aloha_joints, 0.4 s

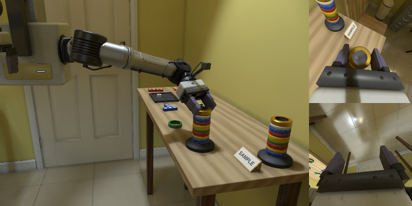R joints 107 5 -85 91 107 -96 88, 442 85 275, 0 0 -100, 0 -100 0, 94. L joints 97 13 104 104 144 78 -102, 409 716 142, 72 41 -56, 50 -87 0, 57. Torso joints 235. Base. Camera 1143 534 394, -95 3 -31, 3 100 1
[1.692, 0.232, 1.809, 1.822, 2.521, 1.365, -1.778, 0.61, 1.865, 0.092, -1.482, 1.597, 1.868, -1.675, 1.533, 1.00, 0.235, 0.000, 0.000, 0.000]

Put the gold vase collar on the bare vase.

[1.676, 0.231, 1.827, 1.824, 2.531, 1.361, -1.785, 0.47, 1.866, 0.096, -1.481, 1.602, 1.871, -1.677, 1.535, 1.00, 0.234, 0.000, 0.000, 0.000]
